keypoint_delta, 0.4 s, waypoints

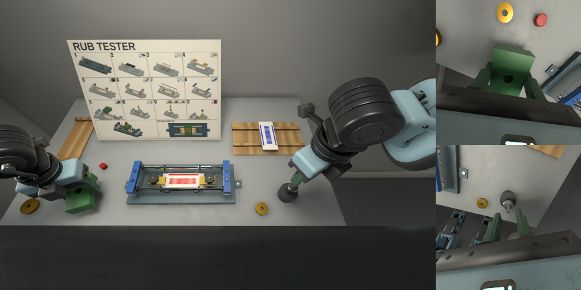R 195 388 175, 1 100 1, 87 -1 49, 28. L -360 472 166, 1 100 0, 95 -1 31, 58. Base. Head 0 56. Camera 515, 0 83 56, 100 0 0

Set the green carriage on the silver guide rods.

R501500500 L626443521472500482525499516 B500500500 E500500
